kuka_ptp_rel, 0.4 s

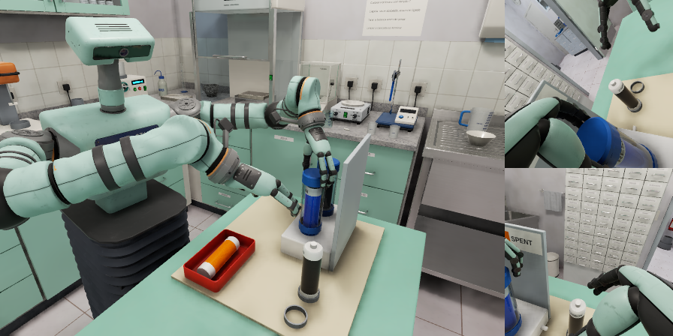R joints 97 45 -62 86 -122 65 -122, 607 26 238, -4 60 -80, 100 7 0, 79, tips 12 -7 104, 17 85 105, 3 85 105. L joints 81 60 -40 91 106 -97 48, 594 203 219, -1 0 -100, -89 45 1, 65, tips 13 0 105, 18 -78 105, 3 -78 105. Torso joints 223. Base. Camera 903 -377 536, -60 68 -42, 75 66 0

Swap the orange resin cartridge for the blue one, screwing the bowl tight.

R: GRIP(79.1)
L: PTP_REL {A1 13.26, A2 -2.06, A3 -18.34, A4 2.64, A5 -2.44, A6 -20.71, A7 61.48}
L: GRIP(64.3)
L: SET_thumb({thumb_x -0.7, thumb_y -1.7, thumb_z 0.0})
L: SET_index({index_x 0.0, index_y 2.1, index_z 0.0})
L: SET_middle({middle_x 0.0, middle_y 1.5, middle_z 0.0})
